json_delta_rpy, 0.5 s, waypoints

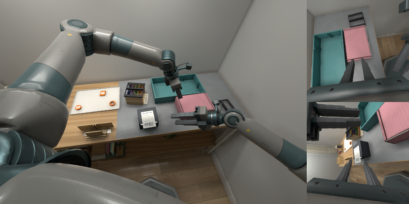R 483 40 158, -4 86 -50, 2 -50 -86, 46. L 642 63 182, 21 -31 -93, -87 -49 -3, 27. Base. Head 21 51. Camera 127 27 730, 58 23 -78, 36 -93 0

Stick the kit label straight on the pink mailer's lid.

{"right": {"position": {"x": -82.2, "y": 88.8, "z": -36.6}, "rotation": {"roll": 7.2, "pitch": 15.5, "yaw": -24.6}}, "left": {"position": {"x": -0.2, "y": 0.2, "z": 0.1}}, "head": {"pan": -0.1, "tilt": 0.0}}
